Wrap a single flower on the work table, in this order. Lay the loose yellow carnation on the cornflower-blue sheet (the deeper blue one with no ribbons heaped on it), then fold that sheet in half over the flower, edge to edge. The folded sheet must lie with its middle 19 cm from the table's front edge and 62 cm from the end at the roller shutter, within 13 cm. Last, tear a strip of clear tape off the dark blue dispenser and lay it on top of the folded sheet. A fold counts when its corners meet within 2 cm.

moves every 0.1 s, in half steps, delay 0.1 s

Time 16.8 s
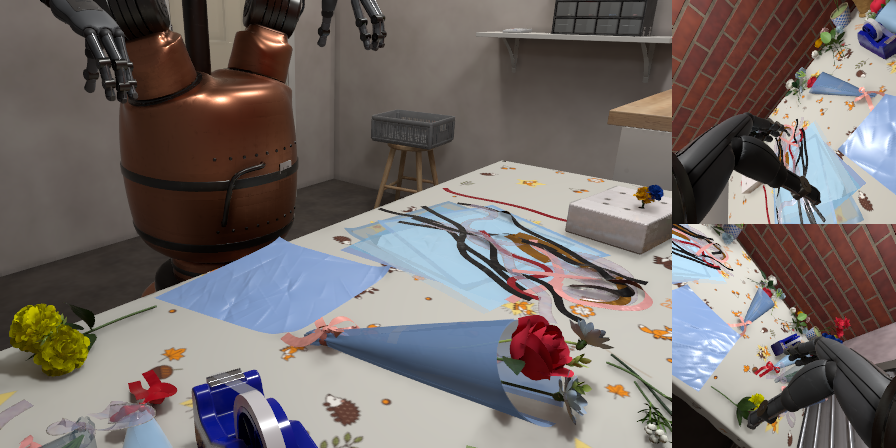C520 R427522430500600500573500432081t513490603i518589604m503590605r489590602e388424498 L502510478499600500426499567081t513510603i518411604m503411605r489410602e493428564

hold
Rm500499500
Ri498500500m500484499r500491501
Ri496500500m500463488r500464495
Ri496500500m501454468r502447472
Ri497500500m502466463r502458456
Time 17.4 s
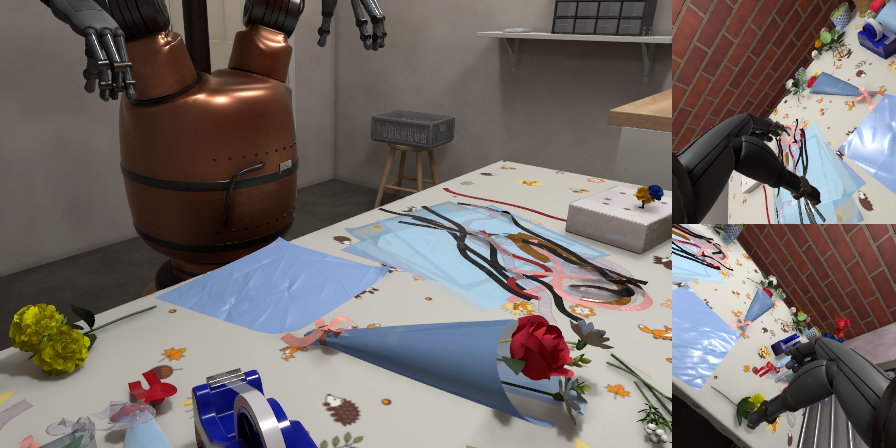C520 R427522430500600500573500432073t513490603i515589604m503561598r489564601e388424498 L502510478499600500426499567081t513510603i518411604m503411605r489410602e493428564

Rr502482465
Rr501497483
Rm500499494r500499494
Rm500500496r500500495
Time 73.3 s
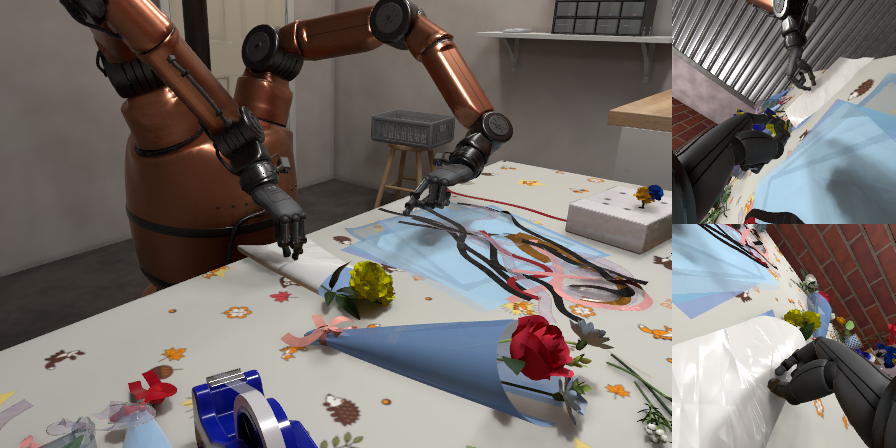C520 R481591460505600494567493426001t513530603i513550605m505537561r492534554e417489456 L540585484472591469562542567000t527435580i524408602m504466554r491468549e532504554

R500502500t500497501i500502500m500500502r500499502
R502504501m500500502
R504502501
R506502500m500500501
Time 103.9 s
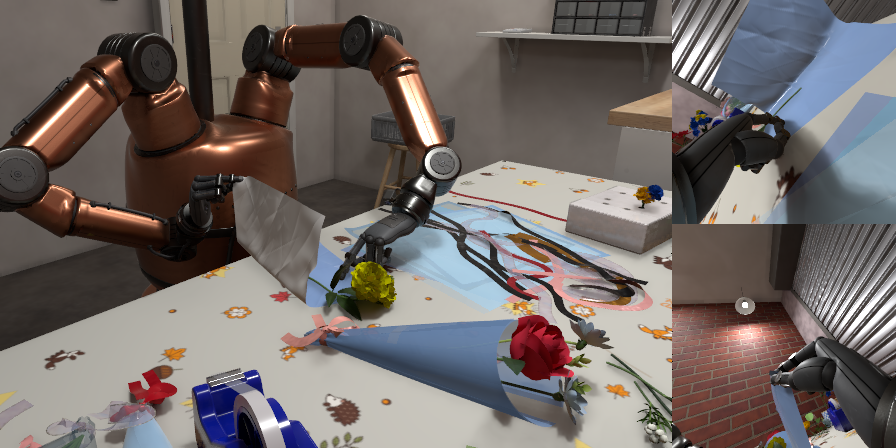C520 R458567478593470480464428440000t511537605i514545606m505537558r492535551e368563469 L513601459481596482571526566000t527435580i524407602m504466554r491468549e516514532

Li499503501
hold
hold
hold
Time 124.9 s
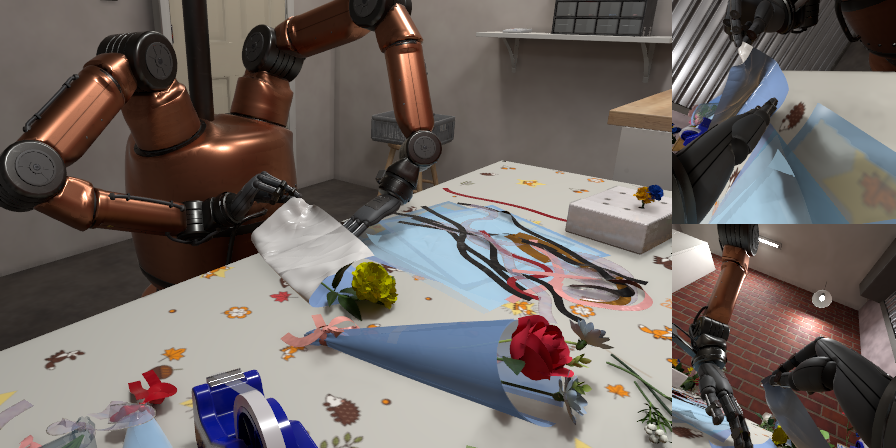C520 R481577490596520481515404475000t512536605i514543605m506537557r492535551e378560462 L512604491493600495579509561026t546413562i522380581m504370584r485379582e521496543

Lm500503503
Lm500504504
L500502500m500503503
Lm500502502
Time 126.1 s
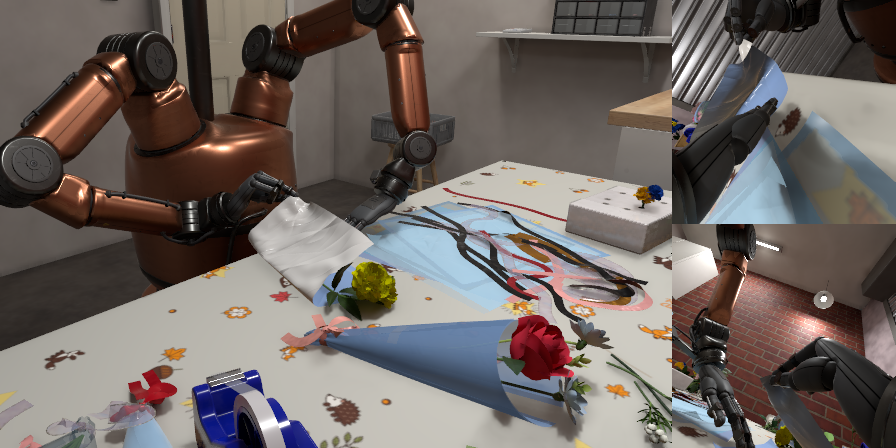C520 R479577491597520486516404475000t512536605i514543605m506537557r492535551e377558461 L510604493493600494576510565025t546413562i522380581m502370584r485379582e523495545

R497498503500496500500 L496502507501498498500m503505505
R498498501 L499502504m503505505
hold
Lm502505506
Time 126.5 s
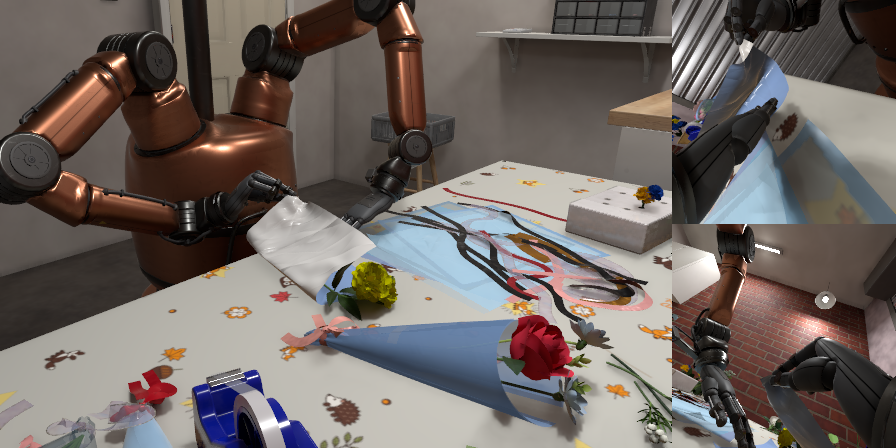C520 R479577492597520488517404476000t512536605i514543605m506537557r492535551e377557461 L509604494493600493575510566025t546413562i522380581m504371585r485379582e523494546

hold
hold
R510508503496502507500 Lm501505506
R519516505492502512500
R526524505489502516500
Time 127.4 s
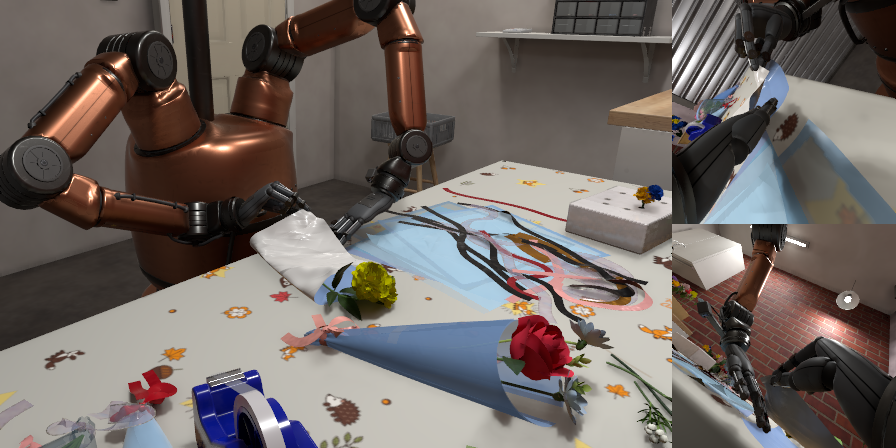C520 R486586493593534484532407485000t511536605i514544605m506537557r492535551e382558460 L509604494493599493575510566025t546413562i522380581m504371585r485379582e523494546

R516522502492500512500
R512518503495500509500
R508512502498500506500 Lm501505506
Lm500505506
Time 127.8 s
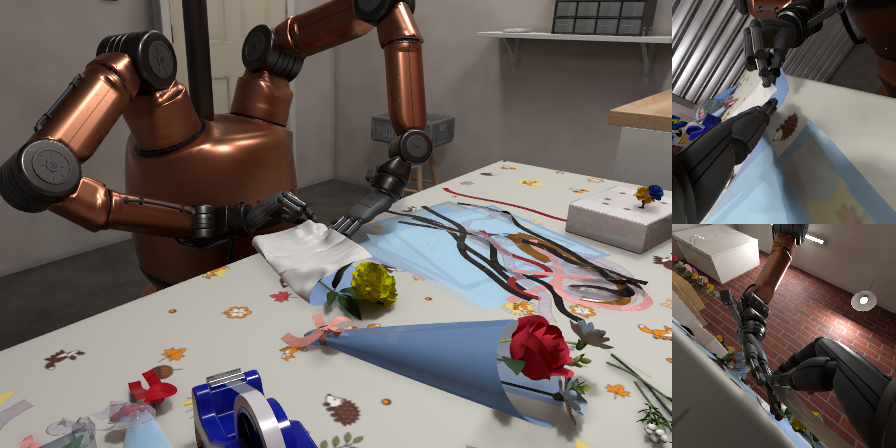C520 R489591493589541482540409489000t511536605i514543605m506537557r492535551e386559459 L509604494493600493575510566025t546413562i522380581m504371585r485379582e523494546

hold
hold
Lm500505505
R500500500
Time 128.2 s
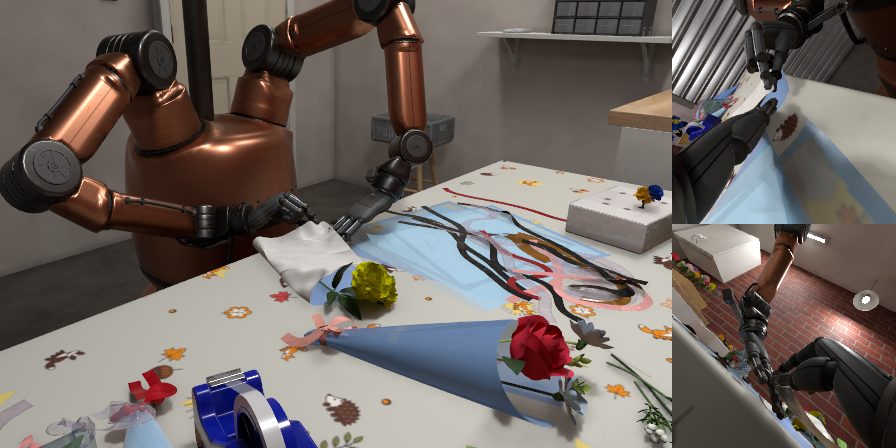C520 R489591493589542482540409489000t511536605i514543605m506537557r492535551e386559459 L509604494493599493575510566025t546413562i522380581m504371585r485379582e523494546

hold
Lm501505505
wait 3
R499504502498500501500 Lm501506506
R499510504495500503500
R497508503497500503500
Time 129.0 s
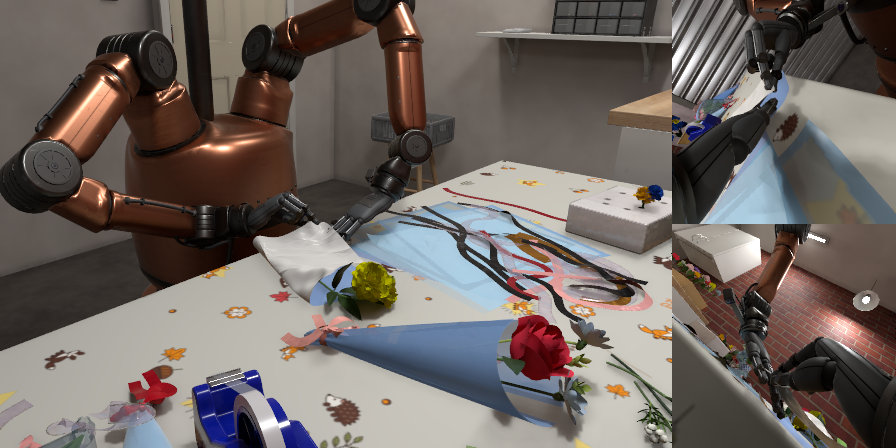C520 R489591493589542482541409490000t511536605i514543605m506537557r492535551e386559459 L509604494493599493575510566025t546413562i522380581m504371585r485379582e523494546

R495504503499500504500
R493502502 Lm500506507
R493502502
R496500501 L501500502
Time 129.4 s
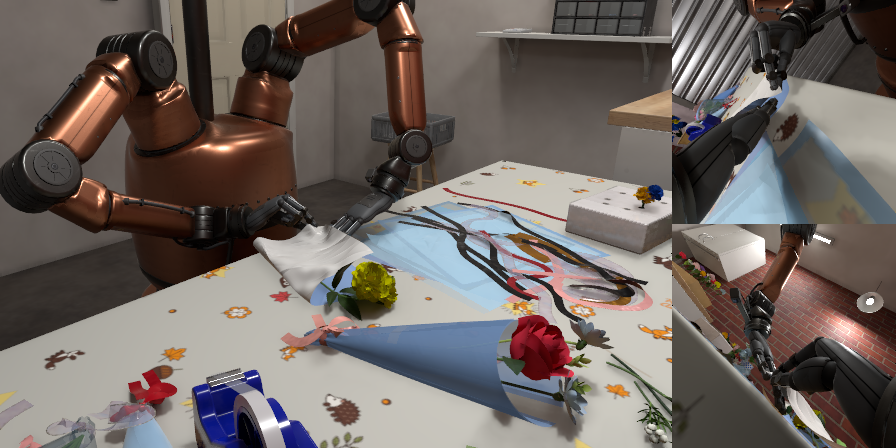C520 R488593494588544481543410491000t511536605i514544605m506537557r492535551e385559459 L509604494493599493575510566025t546413562i522380581m504371585r485379582e523494546

L503498503
L511496505m501505505
R499500502 L520496512
R499502502 L529498516
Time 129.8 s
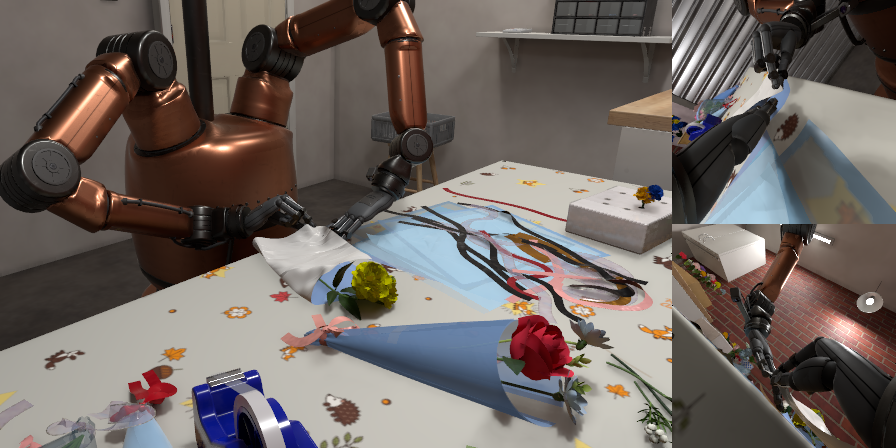C520 R487593494588544481543410491000t511536605i514543605m506537557r492535551e385559459 L511603495493600493575510566024t546413562i522380581m504373588r485379582e523493547

R500504500 L534498520
R500506500 L538492519m500502502
R500506500 L542482514m500501501
R500506500 L544468500
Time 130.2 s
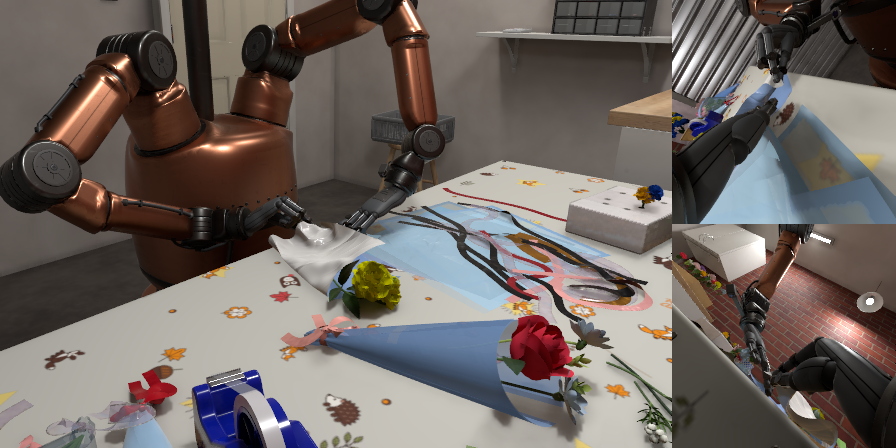C520 R487594494588544481543410491000t511536605i514543605m506537557r492535551e385560460 L517602498493600494575509566023t546413562i522380581m504375589r485379582e525493549

R500508500 L543460487m499498497
R500506500 L544458477496498505500m499497496e497496497
L548458470490494512500e506510502
L546464467483492516500m500498498
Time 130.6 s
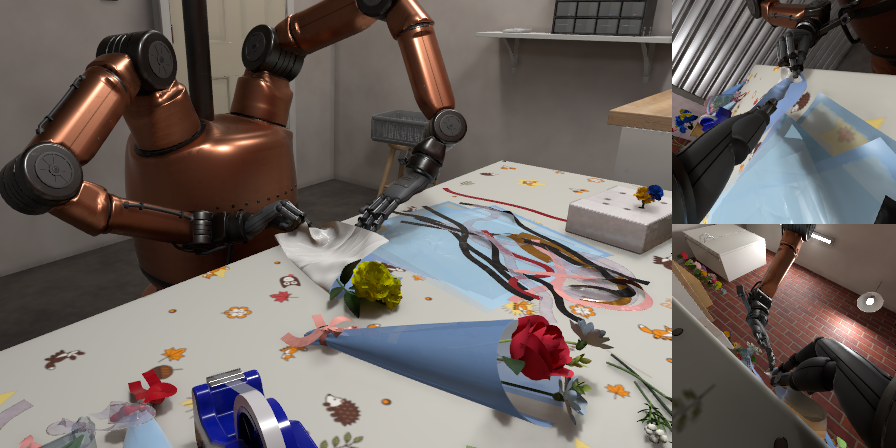C520 R487595494588544481543410491000t511536605i514544605m506537557r492535551e385561460 L528593495491599491574513566024t546413562i522380581m504373587r485379582e525492550

L542474468481492517500
L538476469480490519500
R500500500 L533478470483490518500
L528482474486494515500
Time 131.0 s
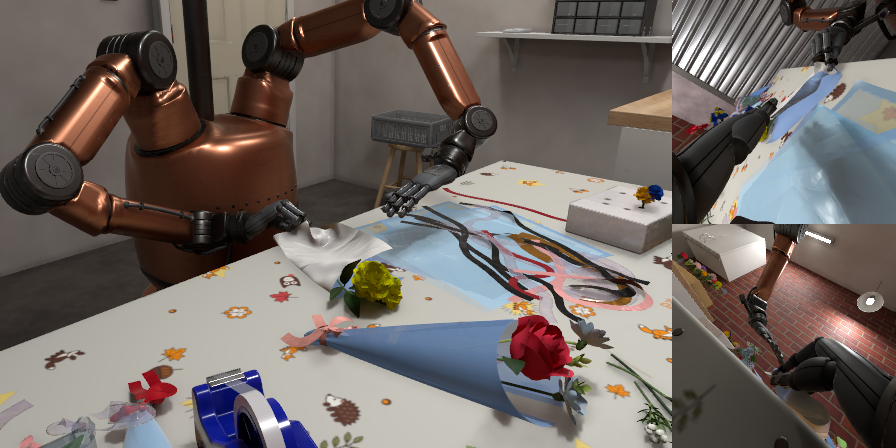C520 R487595494588544481543410491000t511536605i514544605m506537557r492535551e385561460 L536588488480596479567529568025t546413562i522380581m504371585r485379582e529498553

L520486481489496511500
L511492491492496506500
hold
hold
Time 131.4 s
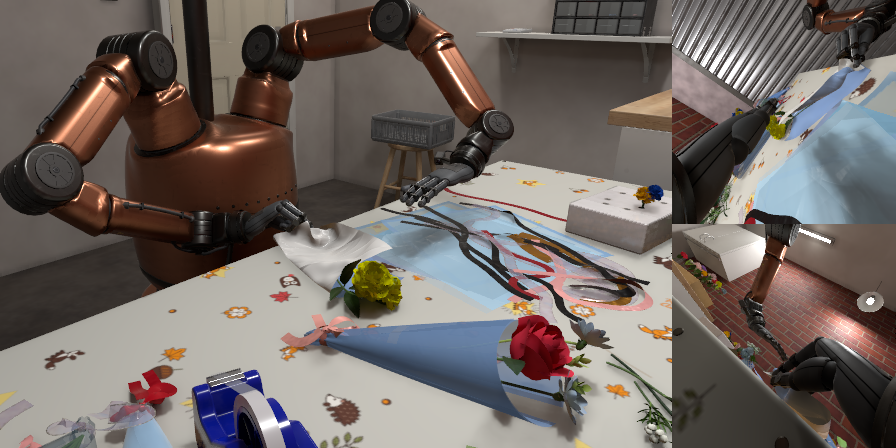C520 R487596494588544481543410491000t511536605i514544605m506537557r492535551e385561460 L541584484472591470562541567025t546413562i522380581m504371585r485379582e532504554

hold
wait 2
R505494505501504498500
R509488511501506498500
R517482515502504494500
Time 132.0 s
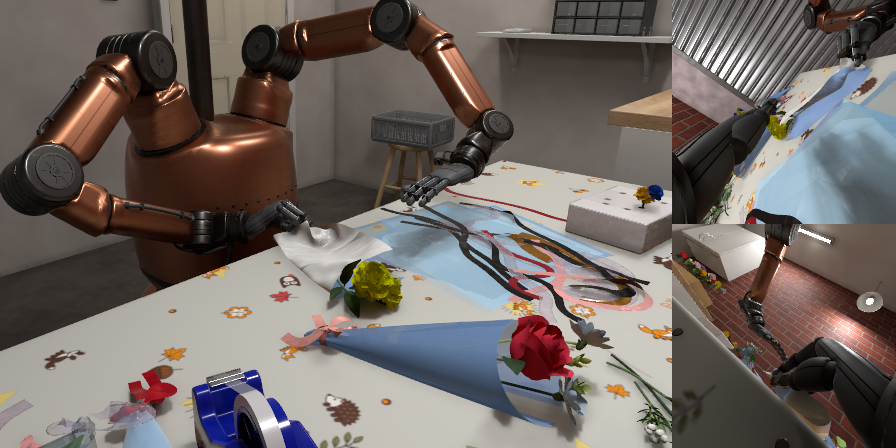C520 R488595495588543480542410490000t511536605i514544605m506537557r492535551e386563461 L541584484473591469561541567025t546413562i522380581m504371585r485379582e532504554

R523482515504502493500
R527486516
R527492514
R523500513498500501500
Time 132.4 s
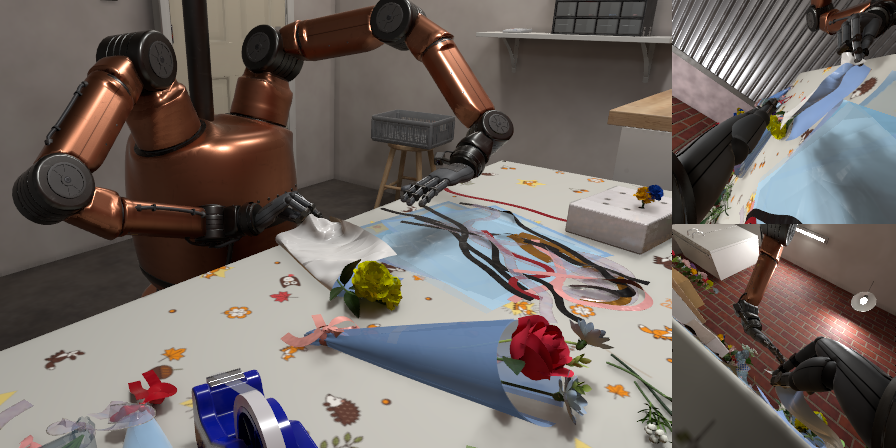C520 R493592498589541479539409488000t511536605i514544605m506537557r492535551e389566462 L541584484473591469561541567025t546413562i522380581m504371585r485379582e532504554

R518508509497500503500
R513508506498500506500
R508506502498500508500
hold
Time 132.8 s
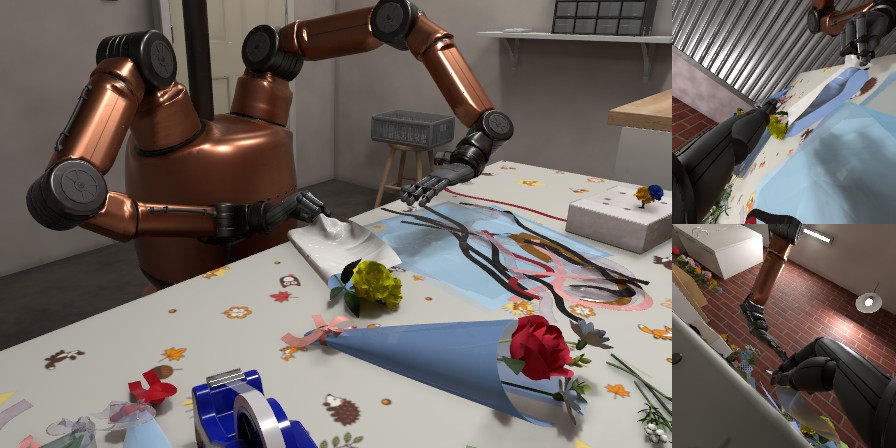C520 R497593500588543479542410489000t511536605i514544605m506537557r492535551e394568463 L541584484473591469561541567025t546413562i522380581m504371585r485379582e532504554

R500500500
hold
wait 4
L488504497504506495500
L475510493509512490500
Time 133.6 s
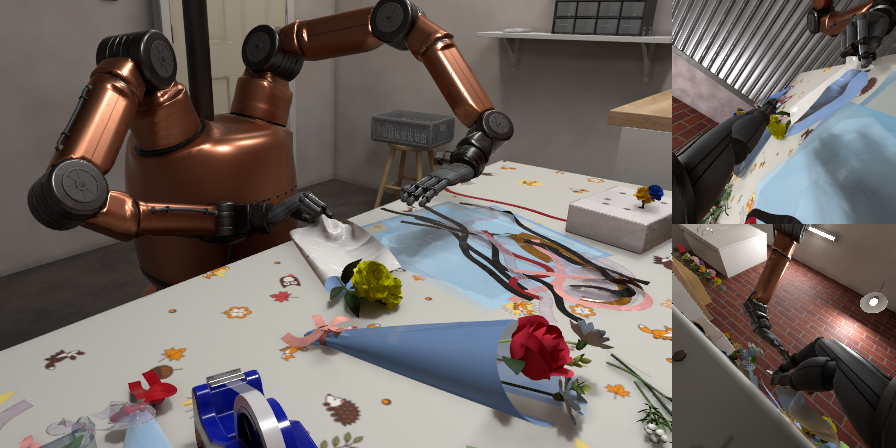C520 R497593500587544479543410490000t511536605i514544605m506537557r492535551e394568463 L540585483473592471563540567025t546413562i522380581m504371585r485379582e531503553

L463514490512516487500
L455516490512518485500
L451518489513520483500
L452520487515522481500
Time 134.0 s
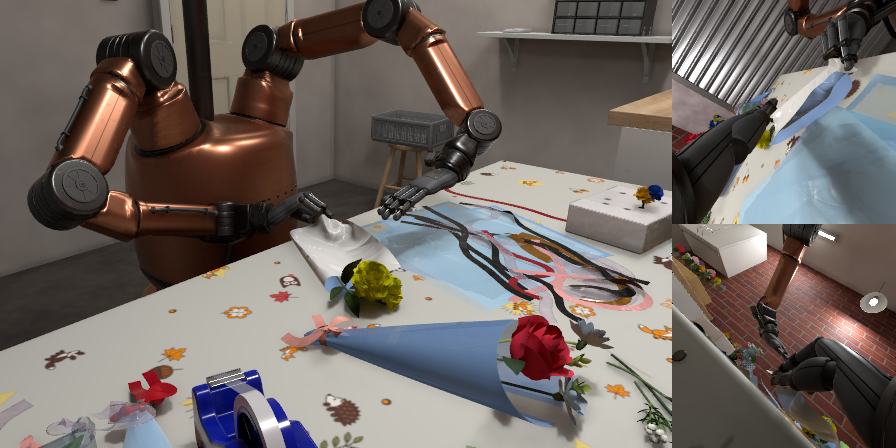C520 R497593500587544478543410490000t511536605i514544605m506537557r492535551e394568463 L532588482480596481574528561025t546413562i522380581m504371585r485379582e527501548

L452520487516520480500e457486453
Re495504505 L452520487515520481500e455488454
L463526492512516487500e468504464
L478534496507508491500e484516477
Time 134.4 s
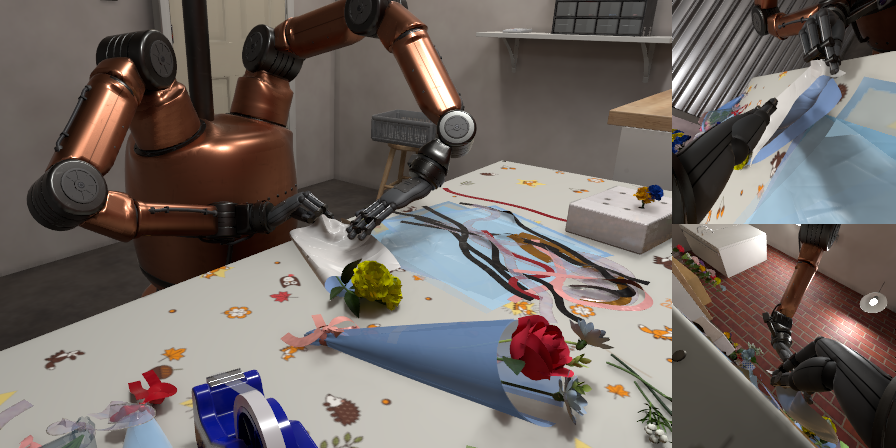C520 R497593500587544478543410490000t511536605i514544605m506537557r492535551e393568463 L521594479492600495586509550025t546413562i522380581m504371585r485379582e517499537

L490534499503504497500
L498528499
L500522500
L500516500
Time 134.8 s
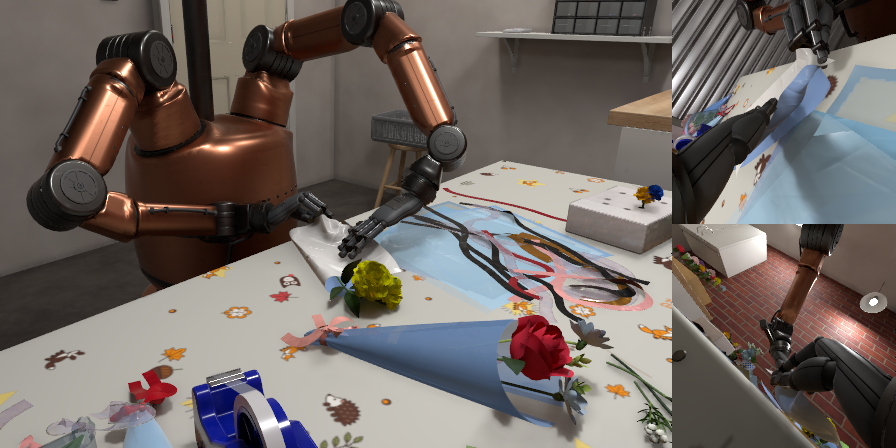C520 R497593500587544478543410490000t511536605i514543605m506537557r492535551e393568463 L520600479494600497587507549025t546413562i522380581m504371585r485379582e517503535

hold
L500502500
L500500500
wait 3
L500500500
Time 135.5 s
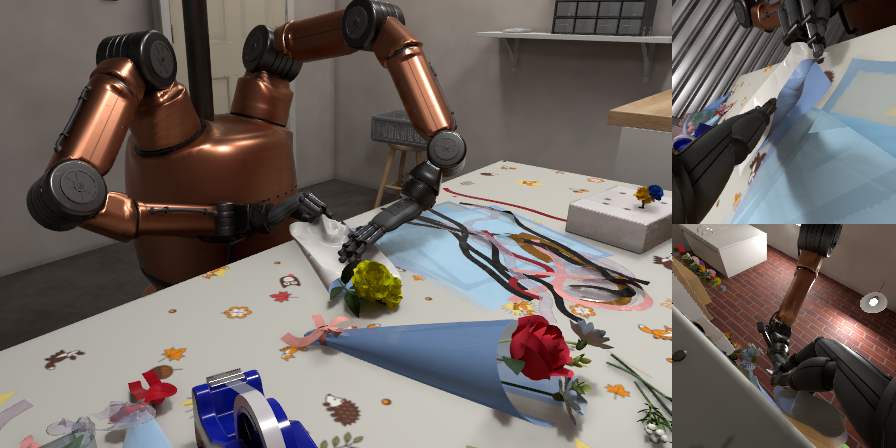C520 R497593500587544479543410490000t511536605i514543605m506537557r492535551e393568463 L520602479494600497587507549025t546413562i522380581m504371585r485379582e517505535

hold
L501502502
L501504502
hold
L500502500
hold
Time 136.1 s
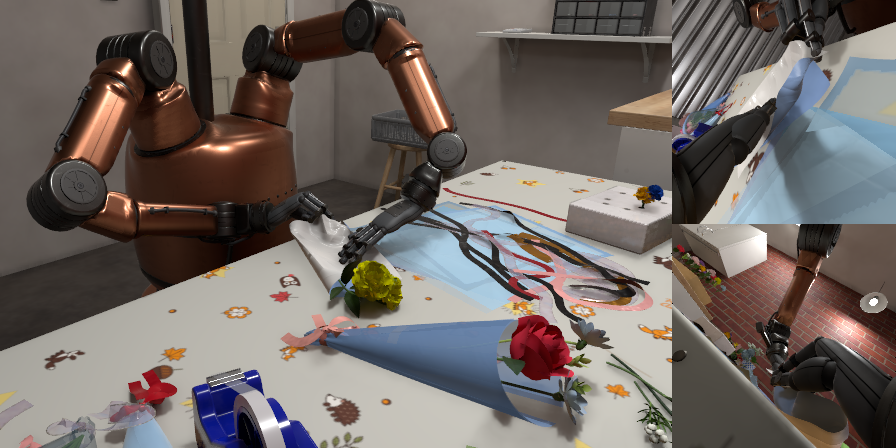C520 R497593500587544479543410490000t511536605i514543605m506537557r492535551e393568463 L520603479494600497587507549025t546413562i522380581m504371585r485379582e517506535

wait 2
L502500501
hold
L501502502
hold
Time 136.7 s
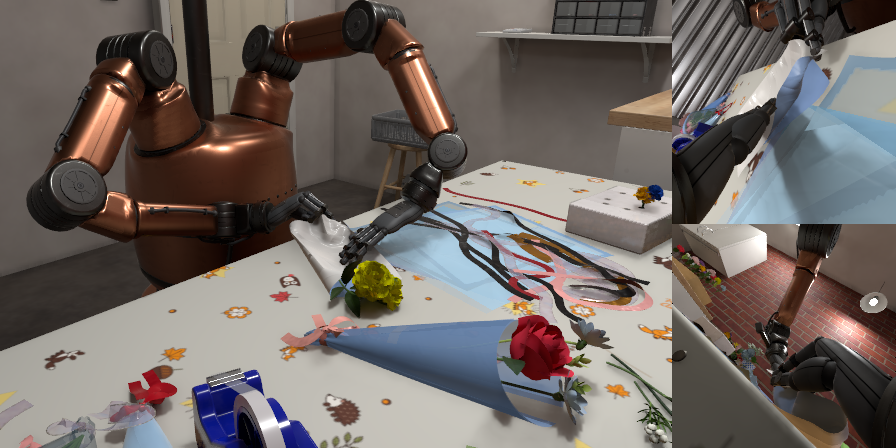C520 R497593500587544479543410490000t511536605i514543605m506537557r492535551e393568463 L521603479494600497587507549025t546413562i522380581m504371585r485379582e517506535

L500502500
L500502500
Lm500501502
L499502502
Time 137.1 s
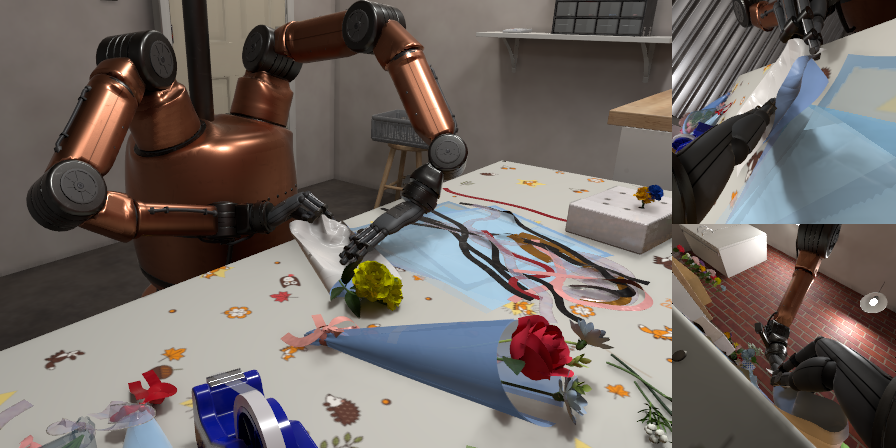C520 R497593500587544479543410490000t511536605i514543605m506537557r492535551e393568463 L521603479494600497587507549025t546413562i522380581m504370584r485379582e518506535

hold
L500502500m500502503
Lm500503503
Lm500502502
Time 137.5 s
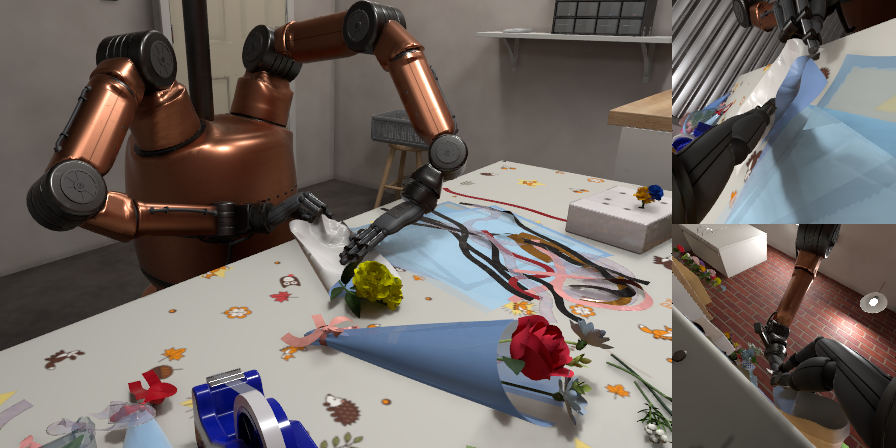C520 R497593500587544479543410490000t511536605i514543605m506537557r492535551e393568463 L521604479493600497587507549026t546413562i522380581m504370584r485379582e518506535

Lm500503503
Lm500503504
Lm500504504
R499498502 L502502501
R501492504499500496500 Lm500504504
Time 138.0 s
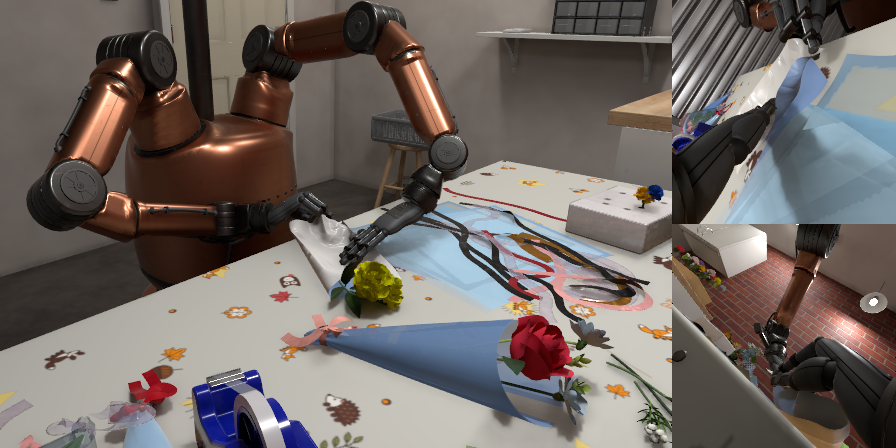C520 R497593500587544478543410490000t511536605i514543605m506537557r492535551e393568463 L521604479493600497587508549025t546413562i522380581m504370584r485379582e518506535

R504488507500500492500 Lm500504505
R508488510503500490500 L499502502m500505505
R509490513502500492500 Lm500505506
R509498511500500500500
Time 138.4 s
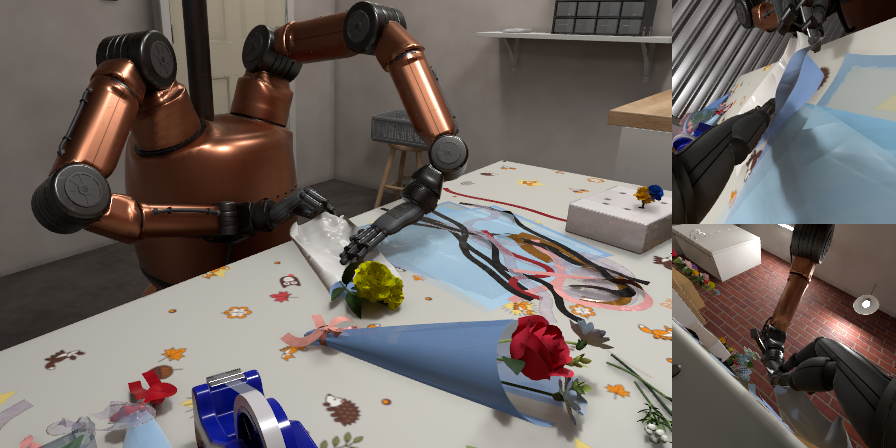C520 R499591502590539479537408489000t511536605i514543605m506537557r492535551e395571464 L521604479493600496587508549025t546413562i522380581m503370584r485379582e518507535

R510506509498500506500 Lm500505506
R507510506497500510500
R503510503498500508500 Lm500506506
hold
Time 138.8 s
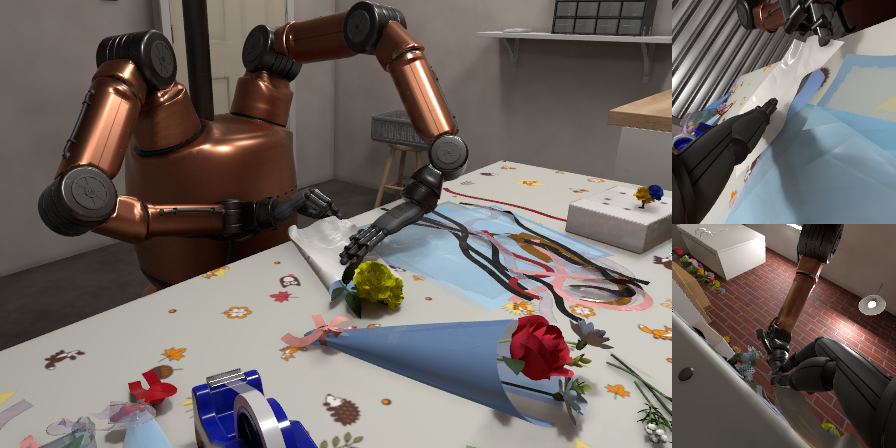C520 R500593503588543478542410490000t511536605i514543605m506537557r492535551e396571465 L521604479493600496587508549025t546413562i522380581m503370585r485379582e518507535

hold
L502504501
Lm500506506
R496500499499498502500 L499504504501498498500m500506507
R492500500 L496502505501494498500
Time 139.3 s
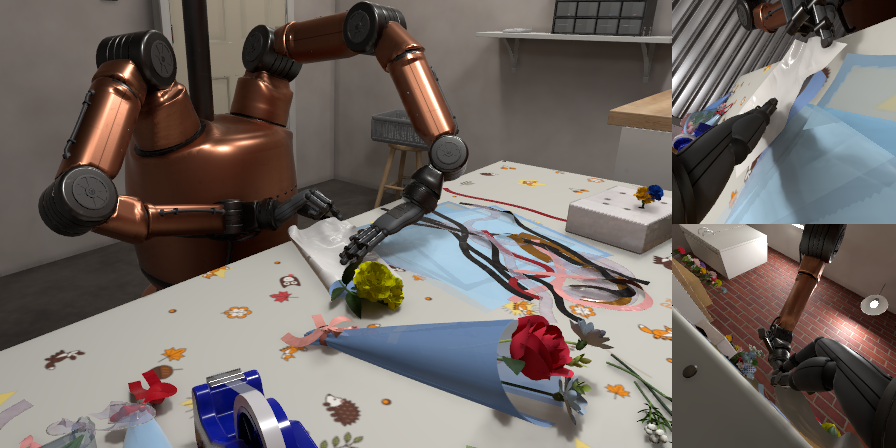C520 R500593503587544479543410491000t511536605i514543605m506537557r492535551e396571464 L521604480493600496587508549025t546413562i522380581m503370585r485379582e518506536

R485500500500496500500 L494502507502492499500
R479500500502492501500 L489502509503490497500m501507507
R475500499500492500500 L487504511501486496500
R474500497500492500500 L484504512501484498500
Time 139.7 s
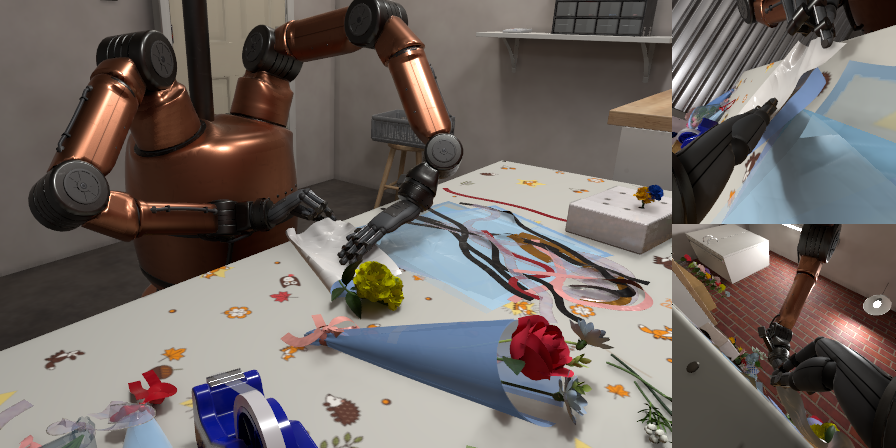C520 R496593504588544483543410492000t511536605i514543605m506537557r492535551e393567462 L519603481493600495582508556025t546413562i522380581m503371586r485379582e519503538

R474498497500490500500 L482504512502484499500
R474498497500490500500 L482504512503486497500m502506506
R476500496500492500500 L485504510503486497500
R480500497500492500500 L489504509503488497500m503506506
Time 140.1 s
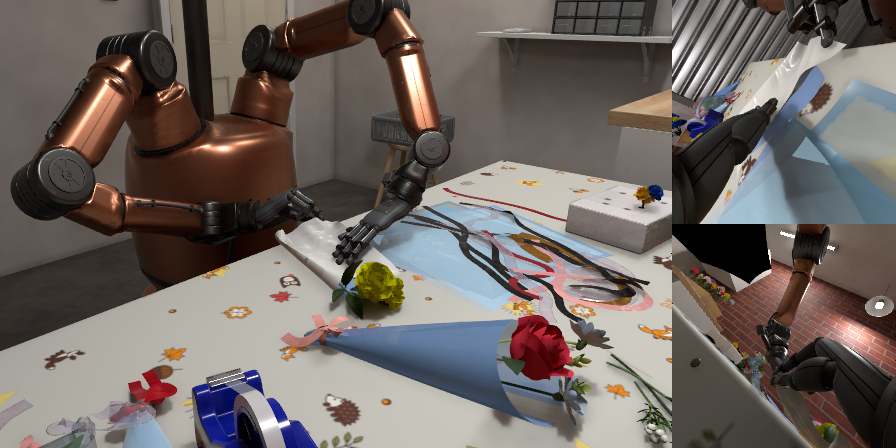C520 R491593503589544488544410495000t511536605i514543605m506537557r492535551e390563460 L516603483494600494576509565024t546413562i522380581m503372586r485379582e520499540

R488500497 L490504506502492499500m503505506
R492500498501498498500 L493504504
hold
L498504501503500497500
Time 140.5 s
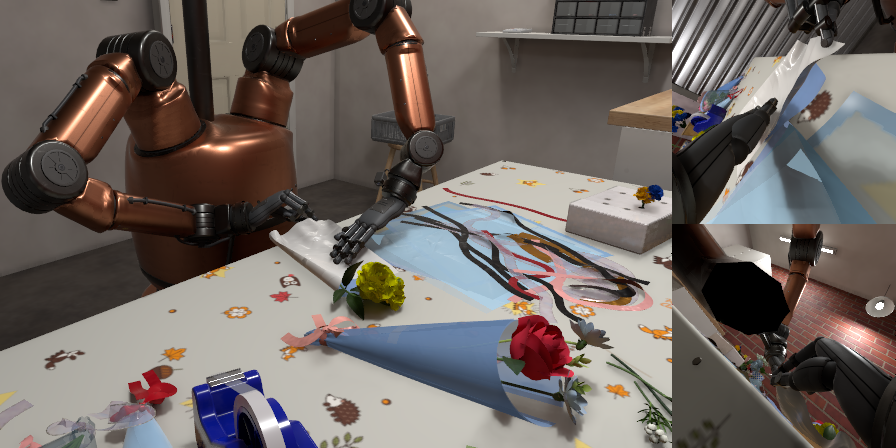C520 R488593503590544491543410496000t511536605i514543605m506537557r492535551e388560459 L514604484494600494572509569025t546413562i522380581m504371586r485379582e521497542

hold
Lm501506506
hold
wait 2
L499496502
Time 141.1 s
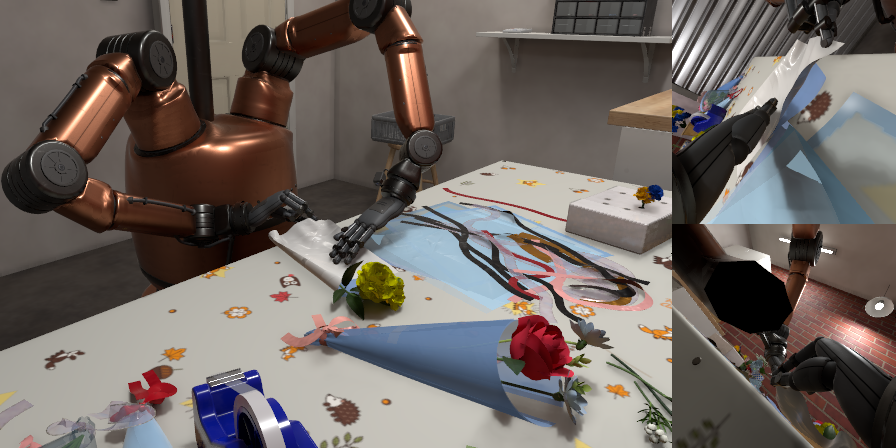C520 R488593503590544491543410496000t511536605i514543605m506537557r492535551e388559459 L514604484494600494572508569025t546413562i522380581m504371586r485379582e521497542

L499486502
L502474501m501505504
L507468504m500501501
L527468514m499496496
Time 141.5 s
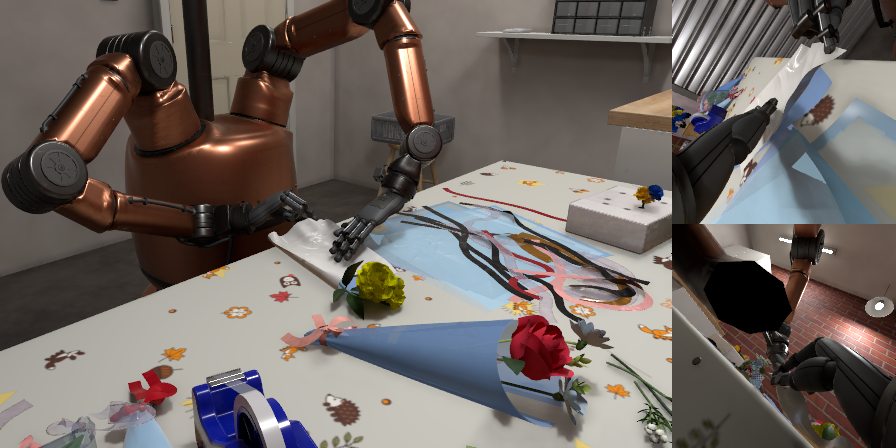C520 R488593503590544491543410496000t511536605i514543605m506537557r492535551e388560459 L515600484495600495572507569022t546413562i522380581m505377591r485379582e520493543

R500498500 L545472525m499495495e503482513
R500492500504504493500 L559476533502504501500
R500486500510508486500 L560484537502510499500
R498478499512510480500 L547500532502512499500
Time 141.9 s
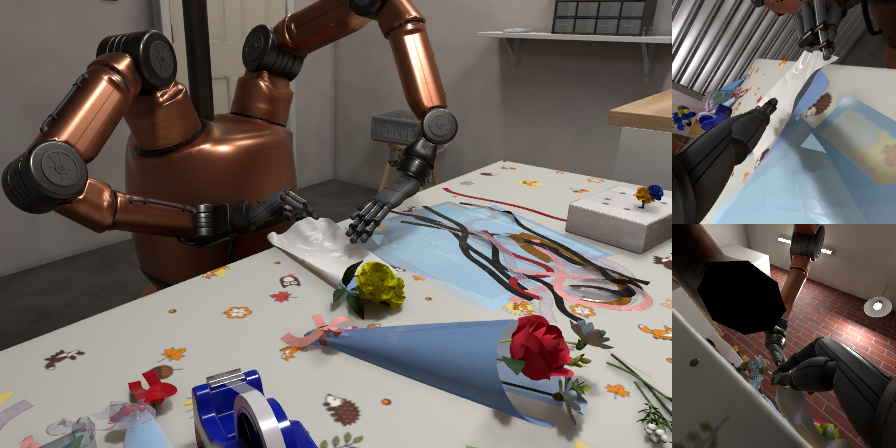C520 R488592502591540490540409493000t511536605i514543605m506537557r492535551e387562460 L525594490495600496574506567024t546413562i522380581m504372586r485379582e522491546

R495468496512508478500 L528512518502510501500
R492464492513504477500 L512518510500508500500
R488464490514502473500 L499518502500506500500
R486468490514500473500 L489514495
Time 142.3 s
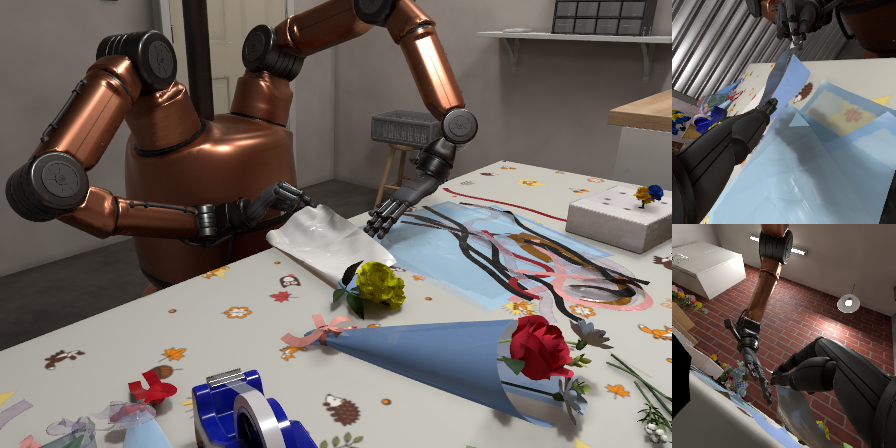C520 R487584501596526489523404483000t511536605i514543605m506537557r492535551e386565463 L530597494495600497579506561024t546413562i522380581m504372586r485379582e523495546

R487474488513500477500 L478512490
R491482489509500484500 L469508485
R493488494505500489500 L465504482
L471504484
